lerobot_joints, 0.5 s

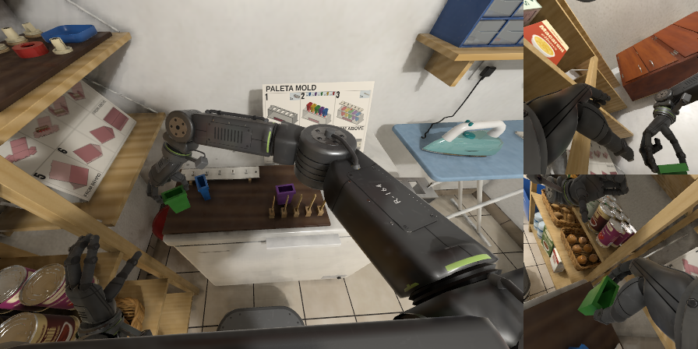R joints 83 -10 -88 61 111 -64 -54, 429 223 158, 1 1 -100, -47 88 0, 54, tips 12 6 104, 20 73 106, 6 73 105, -8 34 50, -17 33 45. L joints -61 8 12 135 16 53 21, 263 271 214, 99 -15 6, 1 -30 -95, 81, tips 13 10 103, 18 -89 104, 3 -90 105, -11 -90 102, -24 -88 86. Torso joints 772. Base. Head -3 50. Camera 128 -2 587, 64 -3 -77, -5 -100 0
{"right_j1.pos": 82.5, "right_j2.pos": -10.4, "right_j3.pos": -88.4, "right_j4.pos": 61.3, "right_j5.pos": 110.8, "right_j6.pos": -64.3, "right_j7.pos": -53.6, "right_grip.pos": 67, "right_thumb_x.pos": 12.2, "right_thumb_y.pos": 6.3, "right_thumb_z.pos": 104.5, "right_index_x.pos": 20.2, "right_index_y.pos": 73.5, "right_index_z.pos": 105.6, "right_middle_x.pos": 5.8, "right_middle_y.pos": 73.0, "right_middle_z.pos": 105.4, "right_ring_x.pos": -7.8, "right_ring_y.pos": 33.6, "right_ring_z.pos": 50.2, "right_little_x.pos": -17.4, "right_little_y.pos": 32.7, "right_little_z.pos": 45.3, "left_j1.pos": -61.2, "left_j2.pos": 7.6, "left_j3.pos": 12.1, "left_j4.pos": 135.2, "left_j5.pos": 15.8, "left_j6.pos": 53.2, "left_j7.pos": 20.6, "left_grip.pos": 100, "left_thumb_x.pos": 12.6, "left_thumb_y.pos": 10.4, "left_thumb_z.pos": 103.3, "left_index_x.pos": 17.7, "left_index_y.pos": -89.1, "left_index_z.pos": 104.2, "left_middle_x.pos": 3.3, "left_middle_y.pos": -89.6, "left_middle_z.pos": 105.2, "left_ring_x.pos": -10.5, "left_ring_y.pos": -90.1, "left_ring_z.pos": 102.1, "left_little_x.pos": -23.6, "left_little_y.pos": -87.9, "left_little_z.pos": 85.7, "t1.pos": 772.1, "forward.pos": 0.0, "left.pos": 0.0, "turn_left.pos": 0.0, "pan.pos": -2.9, "tilt.pos": 50.4}

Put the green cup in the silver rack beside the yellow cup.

{"right_j1.pos": 93.6, "right_j2.pos": 17.3, "right_j3.pos": -90.7, "right_j4.pos": 97.2, "right_j5.pos": 102.7, "right_j6.pos": -53.8, "right_j7.pos": -16.1, "right_grip.pos": 49, "right_thumb_x.pos": 12.7, "right_thumb_y.pos": 22.2, "right_thumb_z.pos": 103.5, "right_index_x.pos": 19.7, "right_index_y.pos": 67.0, "right_index_z.pos": 105.7, "right_middle_x.pos": 5.5, "right_middle_y.pos": 63.4, "right_middle_z.pos": 104.3, "right_ring_x.pos": -8.4, "right_ring_y.pos": 34.5, "right_ring_z.pos": 47.9, "right_little_x.pos": -17.4, "right_little_y.pos": 33.7, "right_little_z.pos": 43.7, "left_j1.pos": -61.3, "left_j2.pos": 7.6, "left_j3.pos": 12.1, "left_j4.pos": 135.2, "left_j5.pos": 15.9, "left_j6.pos": 53.2, "left_j7.pos": 20.6, "left_grip.pos": 100, "left_thumb_x.pos": 12.7, "left_thumb_y.pos": 10.3, "left_thumb_z.pos": 103.3, "left_index_x.pos": 17.7, "left_index_y.pos": -89.0, "left_index_z.pos": 104.3, "left_middle_x.pos": 3.3, "left_middle_y.pos": -89.5, "left_middle_z.pos": 105.3, "left_ring_x.pos": -10.5, "left_ring_y.pos": -90.1, "left_ring_z.pos": 102.1, "left_little_x.pos": -23.6, "left_little_y.pos": -87.9, "left_little_z.pos": 85.7, "t1.pos": 772.1, "forward.pos": 0.0, "left.pos": 0.0, "turn_left.pos": 0.0, "pan.pos": -2.7, "tilt.pos": 50.4}
